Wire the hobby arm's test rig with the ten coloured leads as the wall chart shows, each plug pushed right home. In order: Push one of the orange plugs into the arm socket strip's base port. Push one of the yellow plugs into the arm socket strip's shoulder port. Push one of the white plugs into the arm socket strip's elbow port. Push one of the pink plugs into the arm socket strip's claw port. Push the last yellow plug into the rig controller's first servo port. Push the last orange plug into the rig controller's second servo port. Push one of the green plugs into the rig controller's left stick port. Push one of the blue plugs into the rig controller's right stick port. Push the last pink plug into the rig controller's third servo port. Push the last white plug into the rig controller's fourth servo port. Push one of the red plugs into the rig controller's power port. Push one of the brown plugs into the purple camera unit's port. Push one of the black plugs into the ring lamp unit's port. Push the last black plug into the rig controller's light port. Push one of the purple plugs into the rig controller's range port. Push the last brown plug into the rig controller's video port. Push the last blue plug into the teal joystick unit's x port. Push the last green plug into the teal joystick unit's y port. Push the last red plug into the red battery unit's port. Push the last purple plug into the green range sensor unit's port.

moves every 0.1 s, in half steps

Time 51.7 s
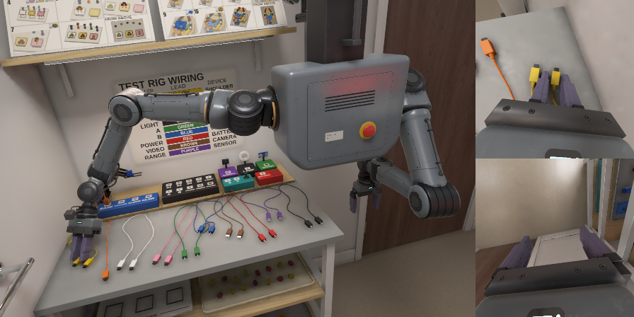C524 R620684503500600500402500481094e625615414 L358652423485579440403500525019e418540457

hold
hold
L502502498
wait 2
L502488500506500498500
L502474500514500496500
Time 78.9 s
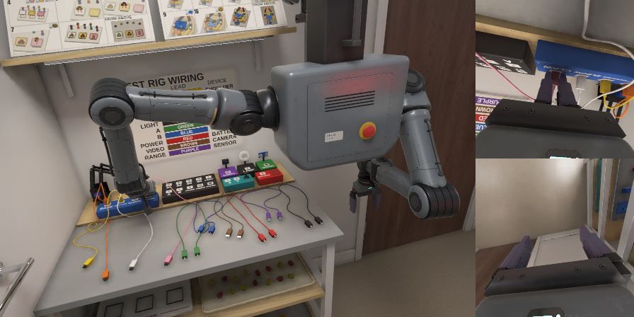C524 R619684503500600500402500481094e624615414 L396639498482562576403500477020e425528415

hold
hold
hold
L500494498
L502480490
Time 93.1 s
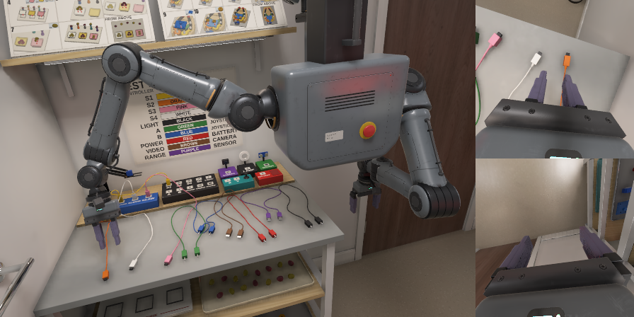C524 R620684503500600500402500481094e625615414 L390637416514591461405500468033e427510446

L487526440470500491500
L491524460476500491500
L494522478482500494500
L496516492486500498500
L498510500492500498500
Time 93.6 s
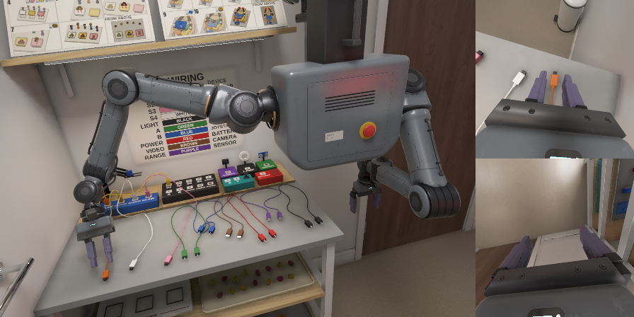C524 R620684503500600500402500481094e625615414 L388643406520580443406500467033e421525451

L500506500
hold
hold
hold
L498512500500498500500
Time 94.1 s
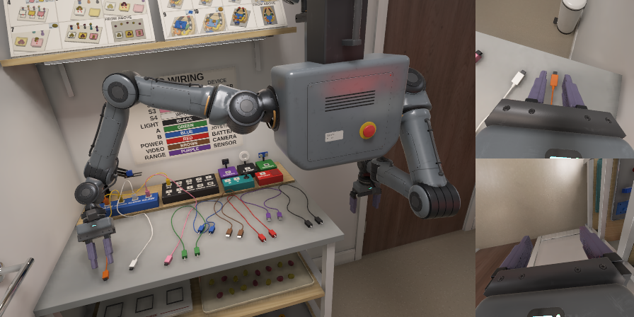C524 R620684503500600500402500481094e625615414 L388644406521579442406500467033e420526451

L498524498
L500532496500498500500e492530498
L500532498500498502500
L500524500
L498516500500500500500
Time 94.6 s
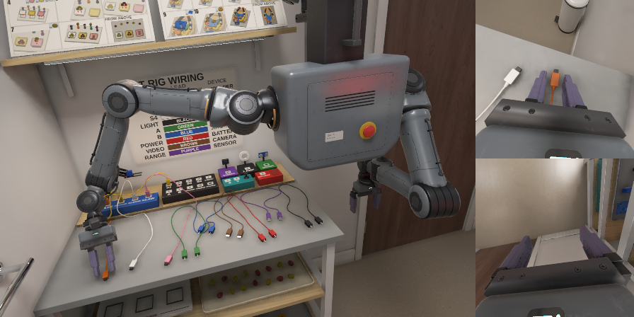C524 R620684503500600500402500481094e625615414 L388651406521579442406500465033e419533450

hold
L500502500
L500502500500500500467
hold
hold
hold
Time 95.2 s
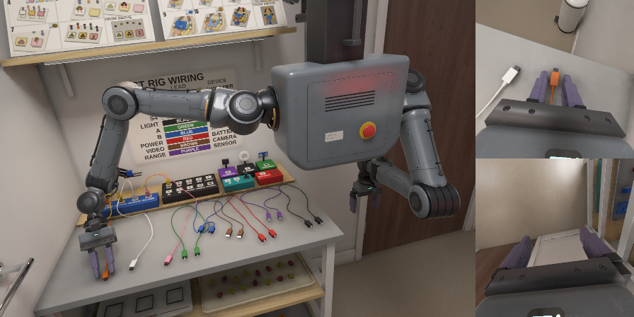C524 R620684503500600500402500481094e625615414 L388652406522579442406500465023e418534450

hold
hold
hold
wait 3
L502488498506500502500
L502474500514500504500
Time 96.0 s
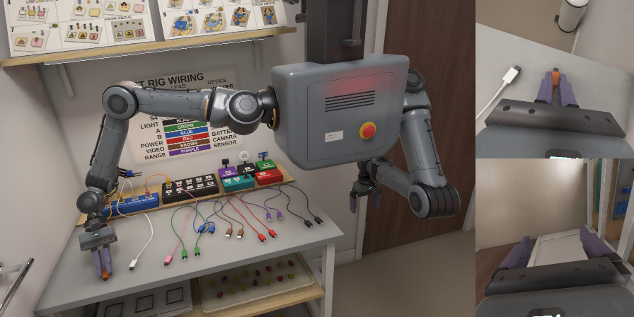C524 R620684503500600500402500481094e625615414 L388651406521580444406500465015e419532449

L502456510522500508500
L506446522530500511500
L515446550534500513500
L526456579534502511500
L532464597534504511500e542426483
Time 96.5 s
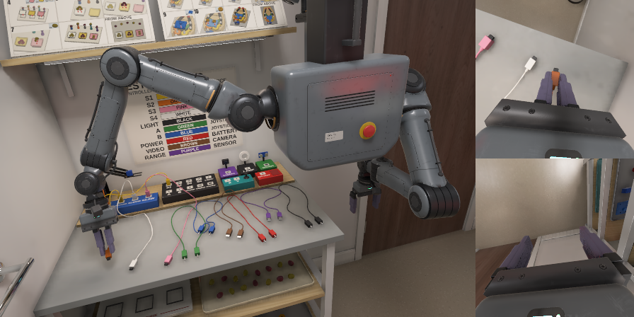C524 R620684503500600500402500481094e624615414 L391638417511594467406500466015e428508443

L532468603532502511500
L532470605532502509500
L534472607532504509500
L534472607532504511500
L534472607532504509500e533468471
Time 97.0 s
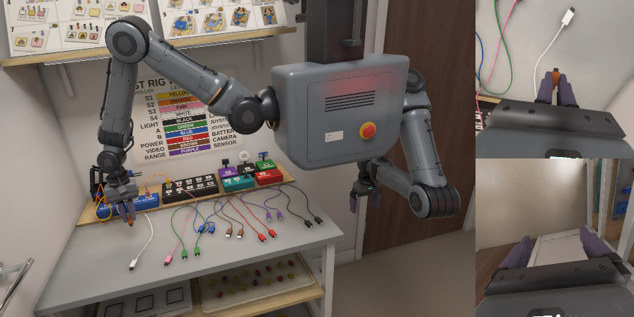C524 R620684503500600500402500481094e625615414 L399631443502600493405500469015e438494436

L532472609534504509500e527478473
L532476609534504511500e519486468
L534480609536504511500e511498464
L534484609536504509500e503508466
L534488607536504509500e493518468
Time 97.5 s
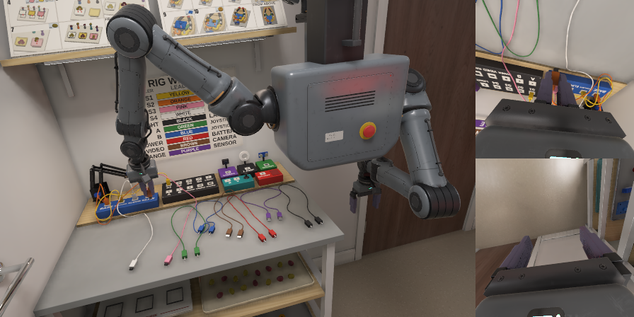C524 R620684503500600500402500481094e625615414 L409624476492596528404500473015e443492428

L532490605538504509500e483528472
L532496601538504509500e473538477
L532500597538504511500e464548483
L530502595538502511500
L530506593536502509500
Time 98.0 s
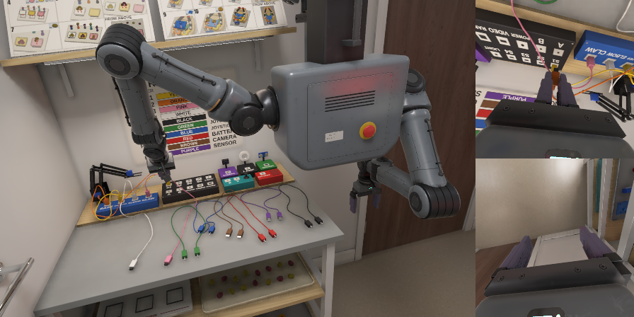C524 R620684503500600500402500481094e625615414 L418622504485579560403500476015e435503422

L526516587534504509500
L522526577530504507500
L517538550520502504500
L509544526510500502500
L502538510504500502500
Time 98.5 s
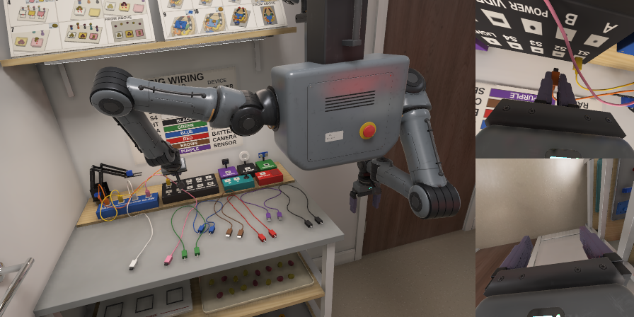C524 R620684503500600500402500481094e625615414 L423630521483562576403500478015e423525425

L500526502
hold
L500504498500500500500
hold
hold
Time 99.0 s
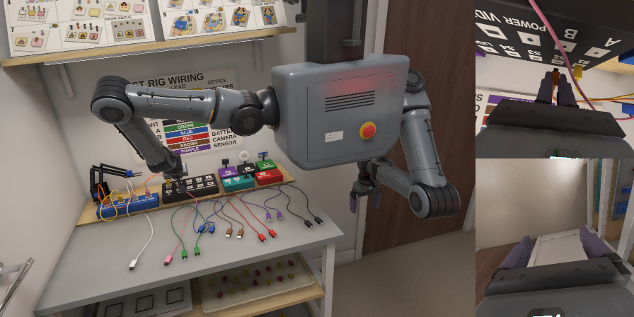C524 R620684503500600500402500481094e625615414 L423634521482562577402500478015e422528426

hold
L498502500
L498506500
L500510500
L500510500
L500510500
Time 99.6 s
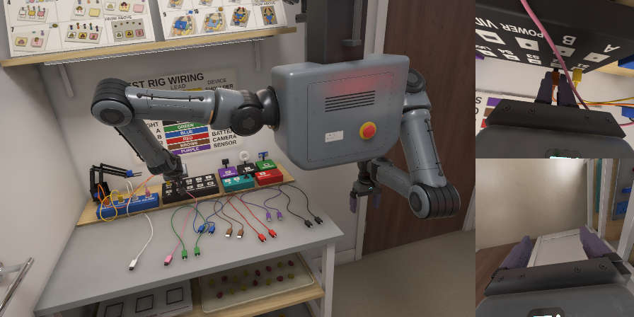C524 R620684503500600500402500481094e625615414 L423636521483562577402500478015e422530426

L500510500
L500512500
L500512500
L500512500
L500514500
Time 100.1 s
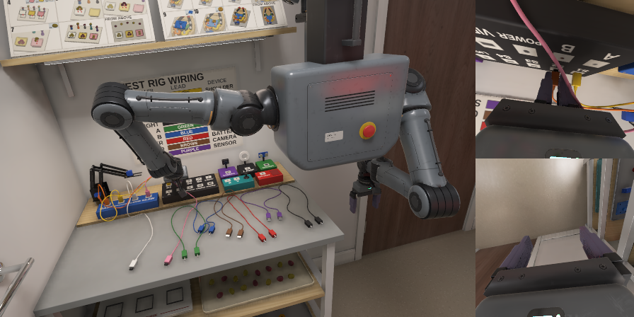C524 R619684503500600500402500481094e625615414 L423638521482561577402500478015e421532427

L500518500
L500520500
hold
L500506498
L502502498
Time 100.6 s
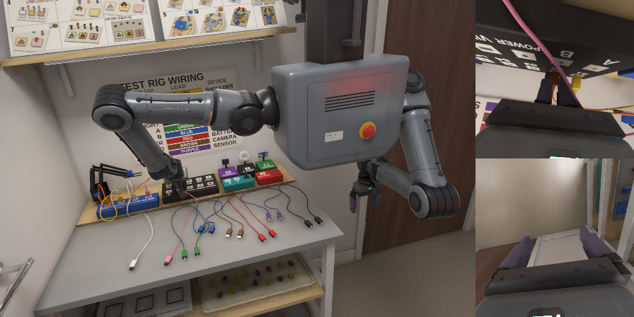C524 R620684503500600500402500481094e625615414 L423639521482561577402500478015e420534427

hold
hold
L502502500500500500513
hold
hold
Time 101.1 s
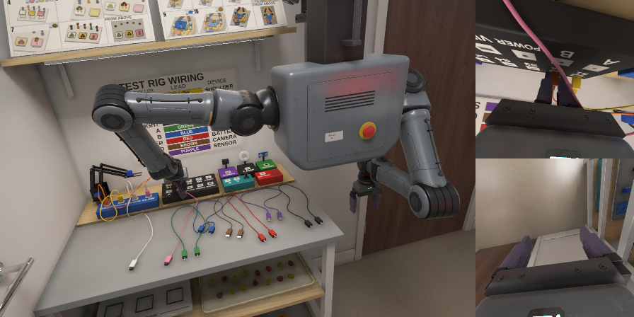C524 R620684503500600500402500481094e624615414 L423639521482561577403500478015e420534427

hold
hold
L500500500
L498494498
L500480490
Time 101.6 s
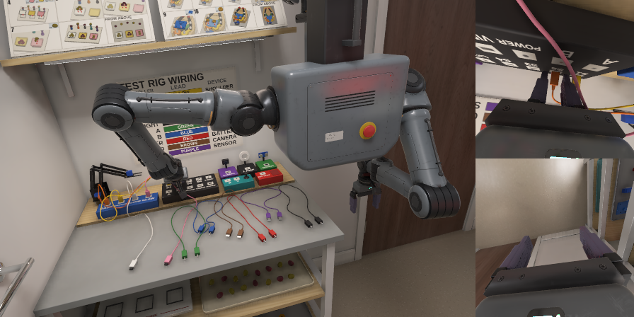C524 R620684503500600500402500481094e625615414 L423638521482561577403500478028e421533427

L504464478498500498500
L501450458490500498500
L497446440482500496503
L490460432474500493500
L484478430468500493500
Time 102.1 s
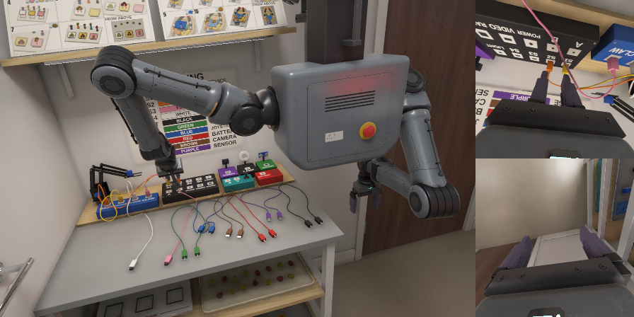C524 R620684503500600500402500481094e624615414 L422627506485573566403500477028e429512423

L482486430464500491500
L482488432462500491504e542430521
L480490432462500491500e537440527
L480490432462500491500e533450529
L483490438466500491500e527462525
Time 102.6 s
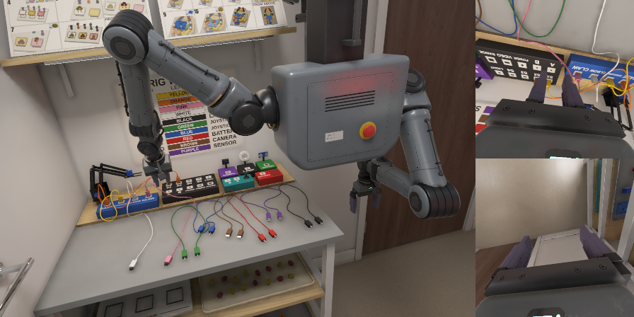C524 R620684503500600500402500481094e625615414 L417623487491592538403500477032e440494427

L485490444470500493500e518478510
L487494454476500495503e508494494
L489494466482500496500e502502488
L494496478486500496500e500506488
L496498486492500498500e498506490
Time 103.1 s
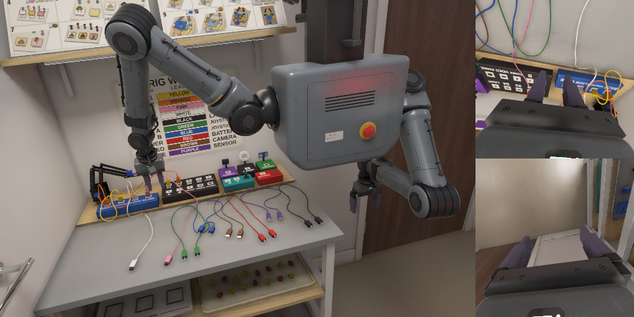C524 R620684503500600500402500481094e624615414 L414622478496598520403500477035e443492426

L498500494496500500500e498504496
hold
hold
hold
B499495500
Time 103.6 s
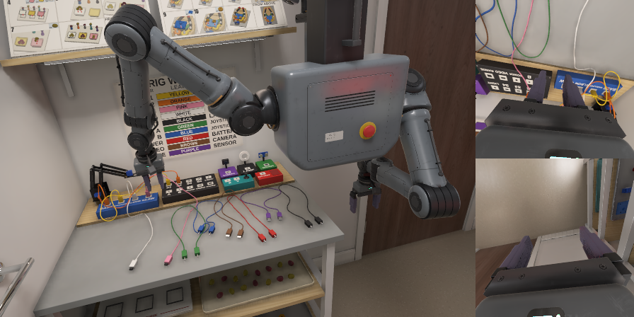C524 R620684503500600500402500481094e624615414 L414621477495598519403500477035e443492426

B496484500
L504502500 B493470500
B490457500
B488448500
B487445501
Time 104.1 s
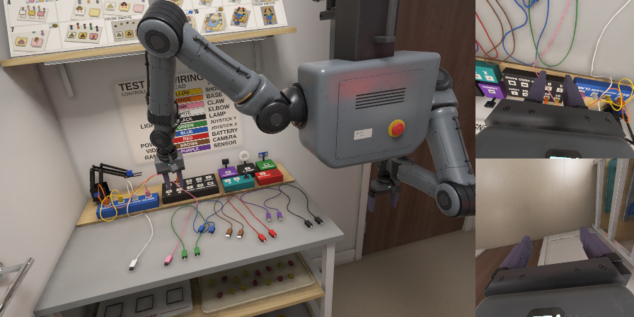C524 R641684502500600500402500481094e643615413 L436622476496598519403500477035e461492425

B487447501
B488454500
B491465500
B495479500
hold
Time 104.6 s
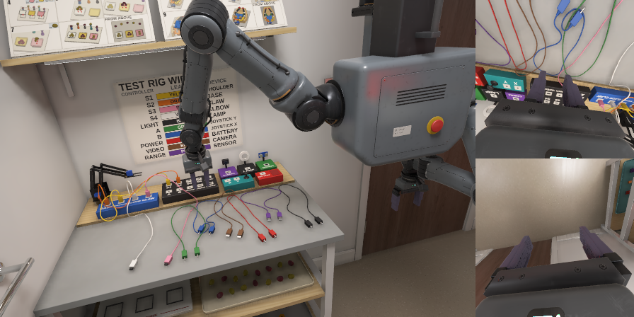C524 R662684501500600500402500481094e666615412 L457622475496598519403500477035e485492424

hold
hold
hold
hold
hold
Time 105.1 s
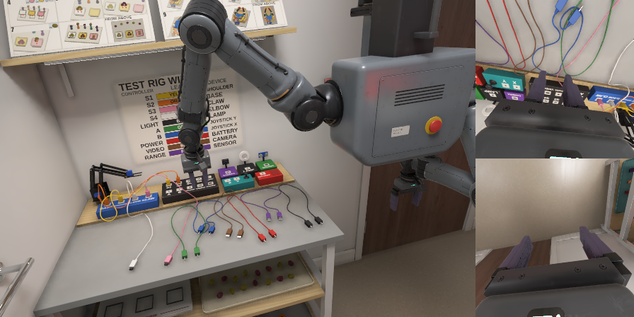C524 R661684501500600500402500481094e666615412 L455622475495598519403500477035e484492424

hold
L496506482494500498500
L493512462486500496500
L489520440476500495500
L484524424468500493500
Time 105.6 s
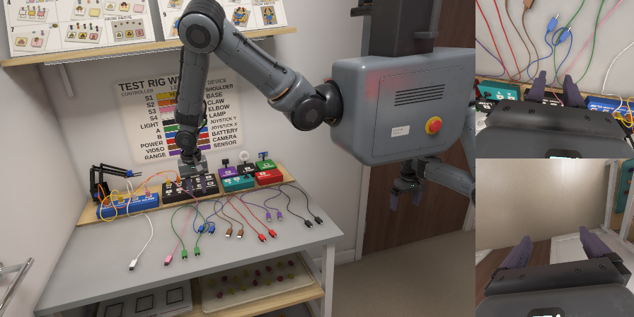C524 R661684501500600500402500481094e666615412 L453625465498600506403500477035e483492427

L482528412464500491500
L482530408462500491500e475516551
L482530406462500491500e471524555
L482530408462500491500e469532551
L482530408462500493500
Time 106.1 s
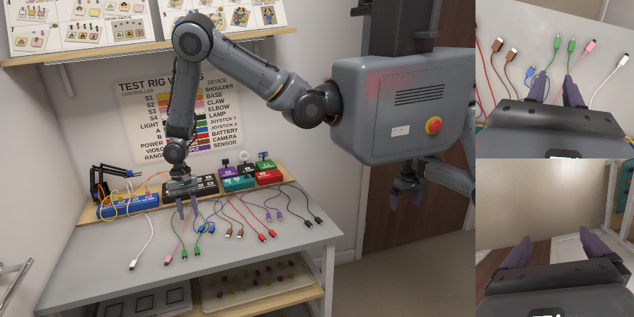C524 R661684501500600500402500481094e666615412 L448633439507595471403500477035e476498440

L482530410462500493500
L484530422464500493500
L488530436468500493500
L493528458474500493500
L497526476480500496500
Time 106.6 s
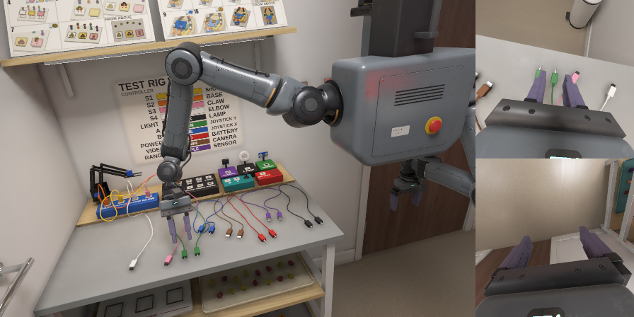C524 R661684501500600500402500481094e666615412 L445641422514582445403500477035e467513449

L498518490486502498500
L498512498492502498500
L498506500496500500500
L500502500
hold
hold
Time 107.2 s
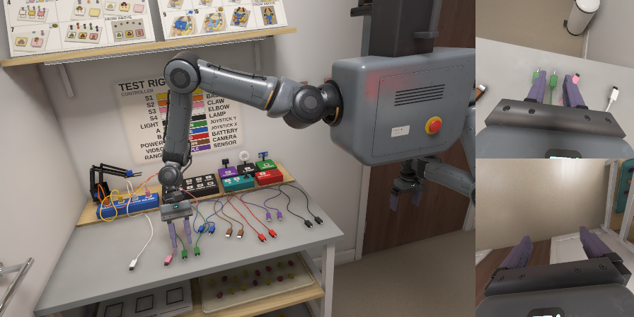C524 R661684501500600500402500481094e666615412 L445643421514579440403500477035e464519451

hold
hold
hold
L498500500
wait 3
L498512502500500500491
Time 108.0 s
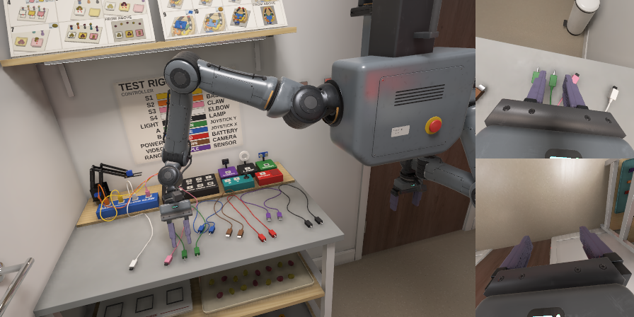C524 R661684501500600500402500481094e666615412 L444644421514579440403500477035e464519451

L496526502
L498532500e490530504
L498532500
L498526502500502500500
L500516502
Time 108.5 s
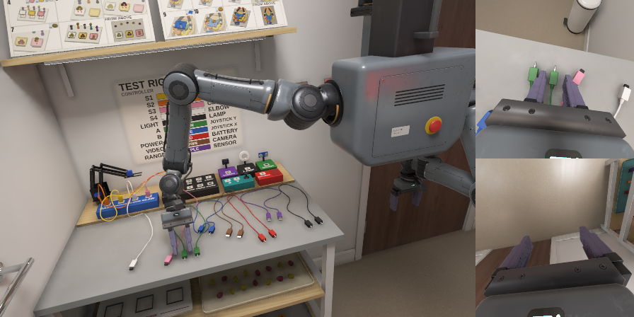C524 R661684501500600500402500481094e666615412 L444652422514579440403500478031e462527451

L500506500
L500502500
L500502500500500500474
hold
hold
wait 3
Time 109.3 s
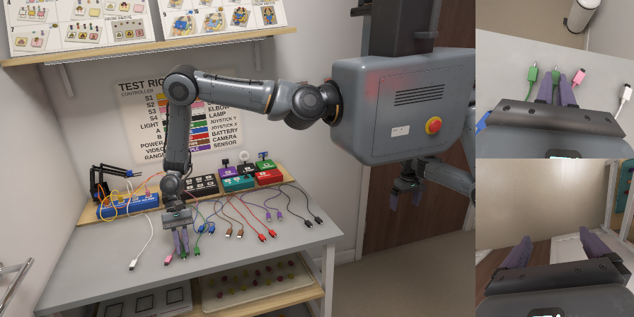C524 R661684501500600500402500481094e666615412 L444652422514579440402500478015e462527451

L500490500506500502500
L500476500514500504500
L498458506522500505500
L494448514530500505500
L487448532534498507500
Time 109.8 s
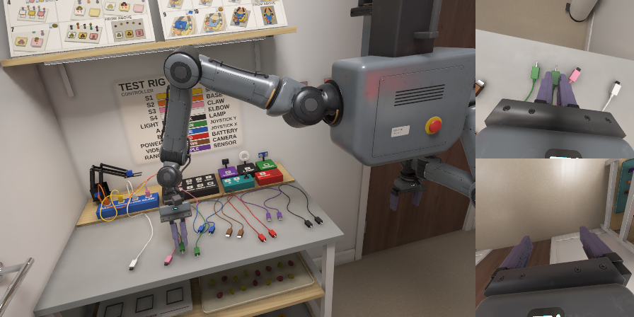C524 R661684501500600500402500481094e666615412 L443644423510588453402500478015e467513447

L483454552534498507500
L478460570534500507500e533448471
L472464579536500509500e529460469
L470466583536500509500e523470463
L472468583536500507500e519478460
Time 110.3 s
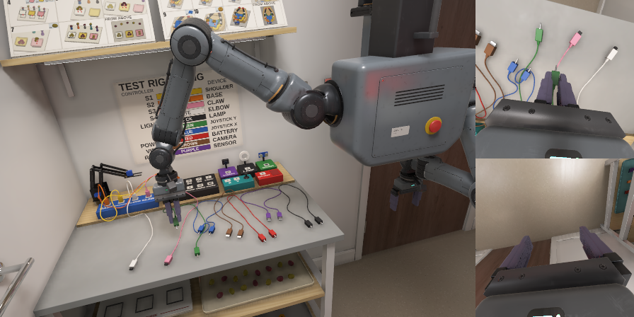C524 R661684501500600500402500481094e666615412 L437633442503599484403500478015e475499437

L472470581536500507500
L470470581536500509500
L470472581536500509500
L472476579536500509500
L474480577536500509500
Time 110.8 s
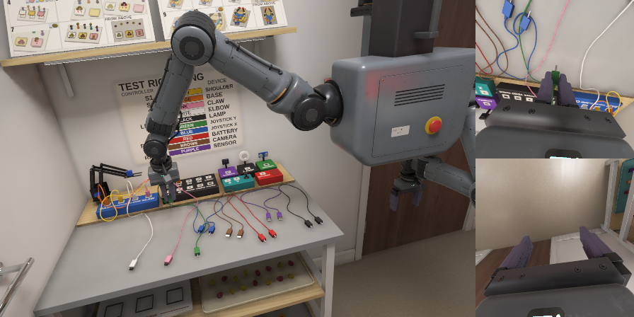C524 R661684501500600500402500481094e666615412 L430625462497599515403500477015e478499426

L474482575536500509500e495520468
L474486573536500509500e491526472
L476490571536500509500e487534470
L476494569536500507500e483542472
L476496567536500507500e481546476
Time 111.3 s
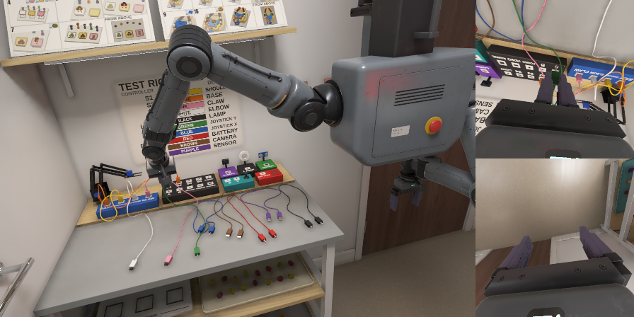C524 R661684501500600500402500481094e666615412 L423621483489588547403500477015e475507418

L476498567536500509500e478550481
L478502566536500509500e476554487
L481514558534500509500
L483526550528500507500
L487536534518500504500
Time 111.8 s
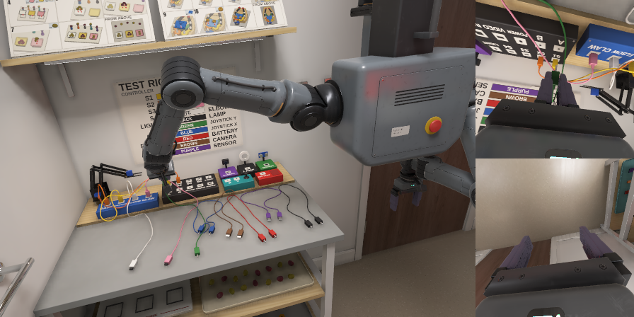C524 R661684501500600500402500481094e666615412 L416624502483566574402500478015e468523415

L494542518510500502500
L498534506
L500522502502500502500
L500512500
hold
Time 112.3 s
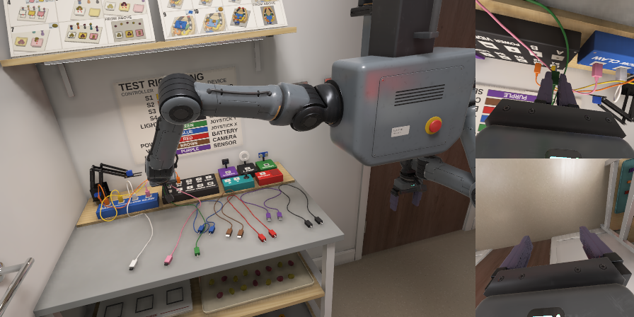C524 R661684501500600500402500481094e666615412 L415631504483562577402500478015e465530418

hold
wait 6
L500502500
L500506500
L500510500
L500510500
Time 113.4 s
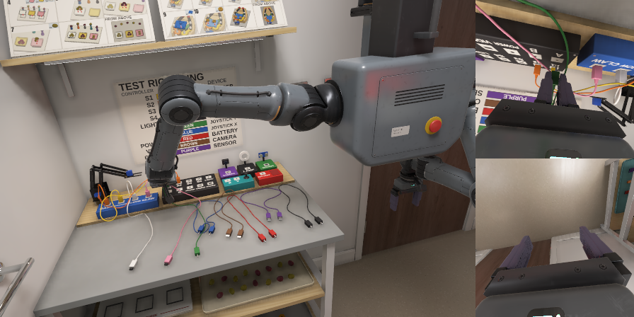C524 R661684501500600500402500481094e666615412 L415633504483562577402500478015e464531418

L500510498
L500510498
L500510500
L500510502
L500510500
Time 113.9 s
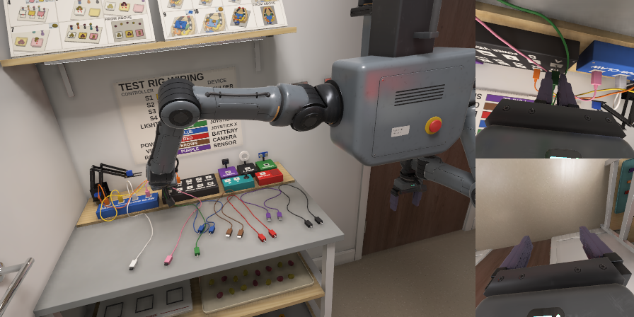C524 R661684501500600500402500481094e666615412 L415636504483562577402500478015e464533419

L500510500
L500512500
L500512500
L500514500
L500514500
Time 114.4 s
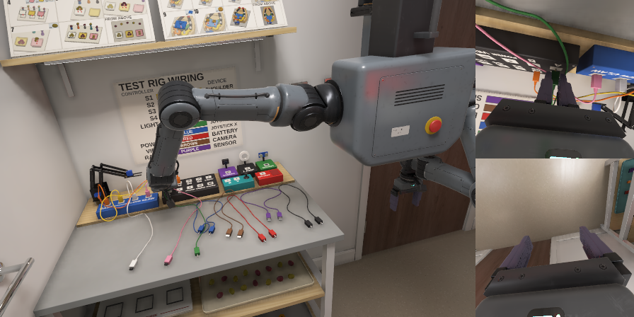C524 R661684501500600500402500481094e666615412 L415637504483561577402500478015e463534419

L500518500
L500520500498498500500
hold
L500506500
L500502500
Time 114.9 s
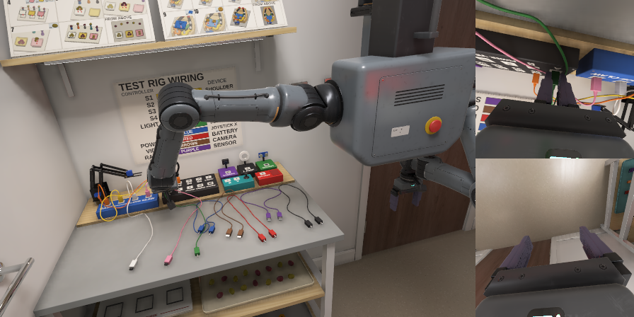C524 R661684501500600500402500481094e666615412 L415639504482561577402500478015e463536420

hold
hold
L500502500498500500513
hold
hold
hold
